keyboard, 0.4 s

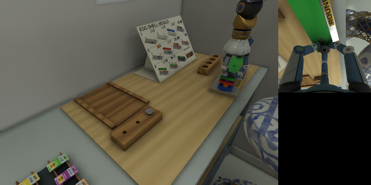R 371 318 602, 0 100 0, 3 0 -100, 28, tips 0 -22 147, 19 11 148, -19 11 147. Base. Camera 425, -3 55 83, 100 5 0

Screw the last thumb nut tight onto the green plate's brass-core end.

> e6 x17 thumb 0 3 -2 index -6 -3 -4 middle 6 -3 -3
